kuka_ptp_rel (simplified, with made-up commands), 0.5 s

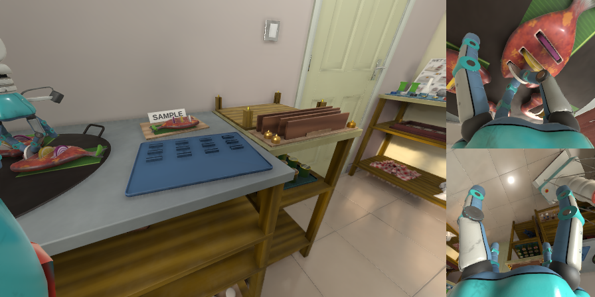R joints 66 98 -28 123 121 -110 -38, 301 -379 313, 0 0 -100, 0 100 0, 126, tips 0 -73 123, 72 0 123, 0 72 123, -72 0 123. L joints 24 132 -88 115 -52 28 -72, 119 641 43, 1 1 -100, 77 -63 0, 0, tips 0 7 122, 78 0 120, 0 -6 123, -81 0 119. Torso joints 420. Base. Head 40 27. Camera 147 59 221, 68 57 -45, 64 -77 0

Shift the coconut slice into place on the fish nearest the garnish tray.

L: PTP_REL {A1 -0.44, A2 -0.43, A3 0.12, A4 0.15, A5 -0.46, A6 -0.61, A7 0.56}
L: SET_ring({ring_x 3.9, ring_y 0.0, ring_z 1.7})
